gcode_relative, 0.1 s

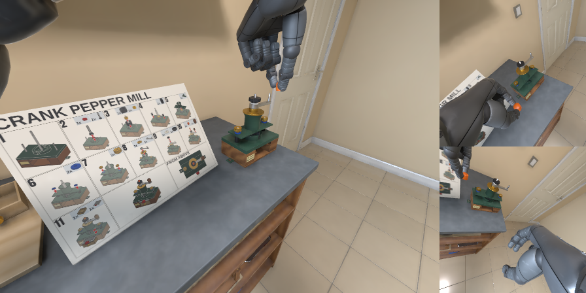R 402 -321 304, 0 0 -100, 100 1 0, 36, tips 15 21 124, 23 72 125, 6 72 126, -10 40 66, -21 39 60. L 509 -104 314, 7 -25 -97, -96 -27 0, 0, tips 15 -40 124, 15 -65 125, 7 -45 65, -10 -43 58, -21 -42 52. Base. Head 0 17. Camera 217 -1 363, 85 0 -52, 0 -100 0

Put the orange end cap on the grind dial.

T1 G91 G1 X0.3 Y0.5 Z0.0 A0.0 B0.0 C0.0 S35.4
T2 G91 G1 X0.3 Y0.5 Z-0.1 A-0.1 B0.1 C-0.1 S0.1
M100 (base) 3.5 -10.1 0.8
